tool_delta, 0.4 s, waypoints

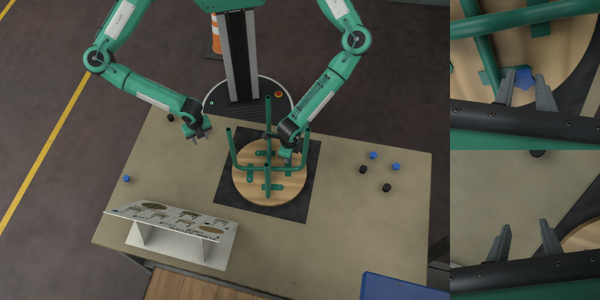R -256 1313 787, 0 100 0, 91 0 41, 42. L 97 1382 719, 0 100 0, 41 0 91, 28. Base. Camera 1431, -10 87 48, 99 12 0

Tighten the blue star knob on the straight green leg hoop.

R500500500 L500501503499499500514 B500500500
